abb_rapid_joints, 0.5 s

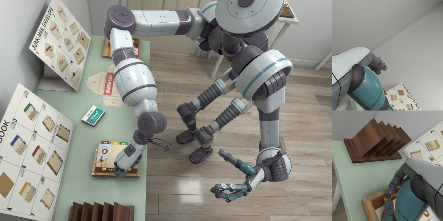R joints 136 11 -106 98 -121 70 -92, 753 197 832, 1 -1 -100, 99 16 1, 3, tips 23 40 133, 27 71 136, 9 55 90. L joints 17 23 50 142 81 -44 63, 515 418 1033, 65 -76 8, -75 -65 -13, 119, tips 21 13 152, 30 -130 154, 6 -130 154. Torso joints 282. Base. Camera 928 509 1773, -41 -42 -81, -84 52 15
T_ROB_R: MoveAbsJ [136.1,10.5,-105.6,98.1,-120.7,70.0,-92.3], vmax, fine, tool0;
T_ROB_R: g_MoveTo 2.9;
T_ROB_R: Set_thumb [23.2,39.7,133.0];
T_ROB_R: Set_index [27.4,71.0,135.8];
T_ROB_R: Set_middle [8.8,54.9,90.2];
T_ROB_L: MoveAbsJ [17.3,22.7,50.4,141.6,80.9,-44.0,62.7], vmax, fine, tool0;
T_ROB_L: g_MoveTo 119.0;
T_ROB_L: Set_thumb [21.4,13.5,151.9];
T_ROB_L: Set_index [29.9,-129.6,153.6];
T_ROB_L: Set_middle [5.8,-130.1,154.5];
Set_torso [281.6];
Set_base [0.0,0.0,0.0];

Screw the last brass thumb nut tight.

T_ROB_R: MoveAbsJ [136.1,10.5,-105.6,98.1,-120.8,70.0,-92.3], vmax, fine, tool0;
T_ROB_R: g_MoveTo 9.4;
T_ROB_R: Set_thumb [21.3,36.0,132.8];
T_ROB_R: Set_index [29.9,75.6,134.8];
T_ROB_R: Set_middle [8.8,54.9,89.5];
